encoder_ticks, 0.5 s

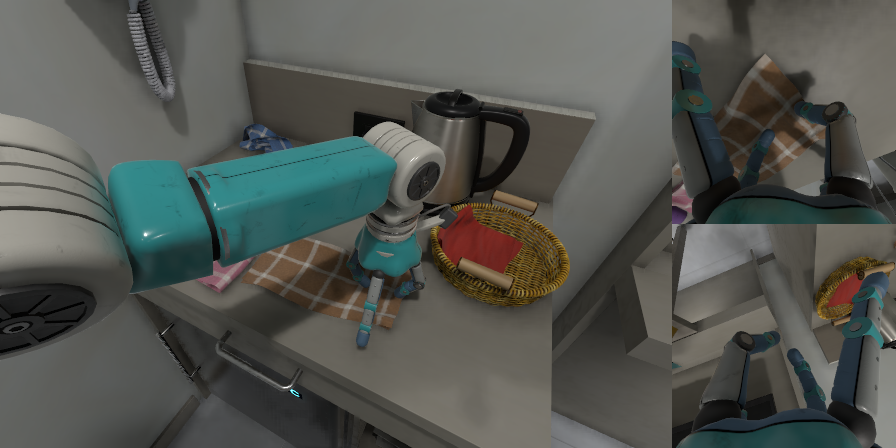R joints 71 77 -118 144 6 -67 100, 334 -316 318, 58 -1 -81, 79 24 56, 16, tips 0 -15 123, 91 0 113, 0 14 123, -96 0 108. L joints 41 -7 -36 50 18 -80 123, 461 15 149, 6 -1 -100, -17 -99 0, 36, tips 0 24 123, 96 0 108, 0 -25 123, -95 0 110. Torso joints 559. Base. Head 13 41. Camera 158 18 531, 73 16 -66, 22 -98 0
2854,2922,701,3689,2111,1291,3186,16,0,-15,123,91,0,113,0,14,123,-96,0,108,2509,1967,1640,2614,2253,1133,3447,36,0,24,123,96,0,108,0,-25,123,-95,0,110,559,0,0,2048,2190,2518

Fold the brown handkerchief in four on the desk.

2854,2922,701,3689,2111,1292,3186,16,0,-16,123,95,0,109,0,15,123,-97,0,108,2512,1963,1642,2593,2252,1149,3443,36,0,25,123,96,0,108,0,-25,123,-97,0,107,559,0,0,2048,2192,2519
